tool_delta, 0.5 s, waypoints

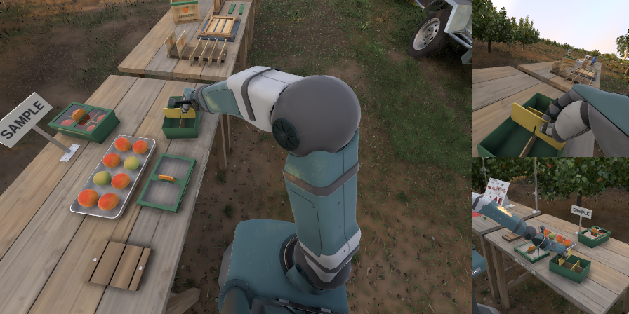R -209 491 537, -50 86 7, -9 -14 99, 0, tips 15 39 124, 21 52 124, 4 50 125. Base. Camera 594, 0 84 54, 100 0 0

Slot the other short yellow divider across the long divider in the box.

R492498519505495500500t500510497i499494498m501496498 B500500500
